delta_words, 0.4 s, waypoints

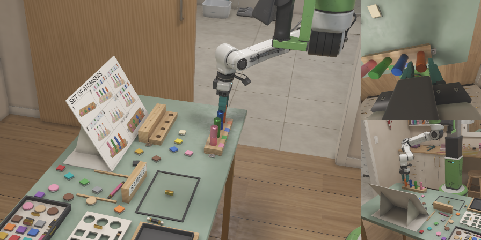R 189 907 1723, 0 100 0, 26 0 97, 39. Base. Camera 1804, 1 49 87, 100 -2 0

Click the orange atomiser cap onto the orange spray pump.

R up 44 B500500500
